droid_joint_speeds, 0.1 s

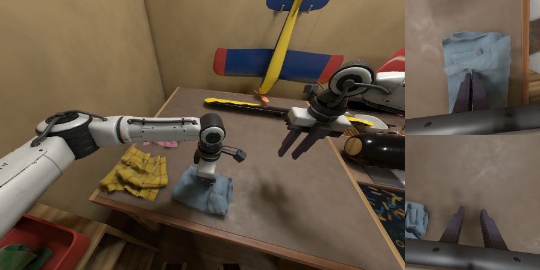R joints 100 63 -96 109 -83 89 57, 434 -293 927, 1 5 -100, -19 -98 -5, 35. L joints 79 10 -92 95 83 -88 -18, 382 -18 817, -6 1 -100, -97 23 6, 4. Torso joints 328. Base. Head 0 45. Camera 151 0 1300, 71 0 -71, 0 -100 0

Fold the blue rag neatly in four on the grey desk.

[0.00, 0.00, 0.00, 0.01, 0.00, 0.00, 0.01, 0.73, 0.15, 0.03, 0.18, 0.07, 0.24, -0.23, 0.03, 1.00, 0.000, 0.000, 0.000, 0.00, 0.00, 0.00]
